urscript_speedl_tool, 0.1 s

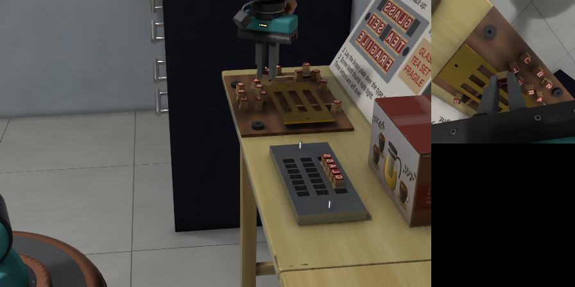R 96 503 1287, 0 100 1, -90 0 44, 14. Camera 606, -1 46 89, 100 2 0

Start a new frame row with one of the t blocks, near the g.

speedl(in_tool([0.227, -0.148, -0.004, 0.01, -0.01, -0.46]), a=5)
rq_move(255)
